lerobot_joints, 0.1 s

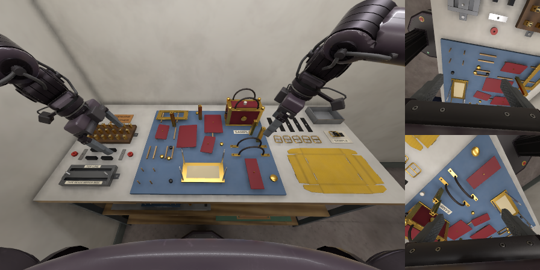R joints 143 51 -133 106 -70 37 87, 473 -239 244, 2 23 -97, -83 55 11, 110. L joints 137 72 -126 109 -81 31 42, 436 304 213, 2 -34 -94, 100 9 -1, 110. Torso joints 741. Base. Head 0 50. Camera 132 0 587, 64 0 -77, 0 -100 0
{"right_j1.pos": 142.9, "right_j2.pos": 50.9, "right_j3.pos": -133.3, "right_j4.pos": 106.5, "right_j5.pos": -70.0, "right_j6.pos": 37.1, "right_j7.pos": 86.7, "right_grip.pos": 100, "left_j1.pos": 136.9, "left_j2.pos": 72.0, "left_j3.pos": -125.8, "left_j4.pos": 108.6, "left_j5.pos": -81.2, "left_j6.pos": 31.1, "left_j7.pos": 42.0, "left_grip.pos": 100, "t1.pos": 740.6, "forward.pos": 0.0, "left.pos": 0.0, "turn_left.pos": 0.0, "pan.pos": 0.1, "tilt.pos": 49.9}

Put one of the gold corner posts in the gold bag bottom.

{"right_j1.pos": 144.2, "right_j2.pos": 61.6, "right_j3.pos": -135.4, "right_j4.pos": 109.1, "right_j5.pos": -72.6, "right_j6.pos": 34.7, "right_j7.pos": 63.8, "right_grip.pos": 100, "left_j1.pos": 136.7, "left_j2.pos": 72.1, "left_j3.pos": -125.8, "left_j4.pos": 108.7, "left_j5.pos": -81.1, "left_j6.pos": 31.0, "left_j7.pos": 42.0, "left_grip.pos": 100, "t1.pos": 742.3, "forward.pos": 0.1, "left.pos": 0.0, "turn_left.pos": 0.0, "pan.pos": 0.1, "tilt.pos": 49.9}
